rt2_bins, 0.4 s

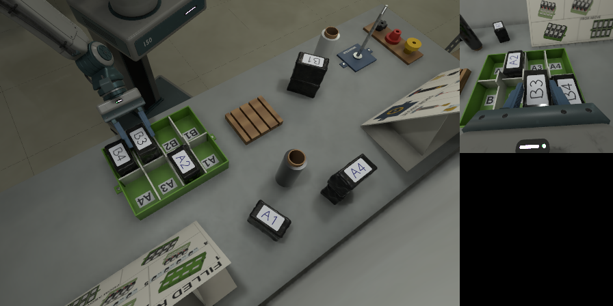R 388 -313 95, 77 -25 -58, -30 -95 0, 53. Camera 792 -460 741, -26 37 -89, 78 62 3

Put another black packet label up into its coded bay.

0 128 128 116 128 128 128 160
